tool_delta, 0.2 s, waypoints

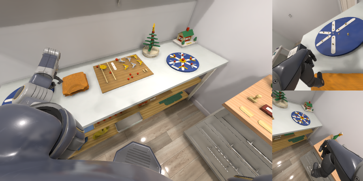R 391 232 125, 0 100 0, 59 0 81, 26, tips 17 19 107, 16 75 107, 6 44 74, -10 40 66, -21 39 60. L -580 507 414, 0 100 -1, 62 1 78, 26, tips 17 -19 107, 16 -75 108, 7 -43 74, -10 -40 66, -22 -39 59. Base. Head 16 53. Camera 584, 0 80 60, 100 0 0

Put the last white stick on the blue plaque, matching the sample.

R499499500500499501500t500500500i499500501m500500500r500500499l500500500 L499499500500500500501i500500500m500500500r500499499l500500500 B506489482 E501500
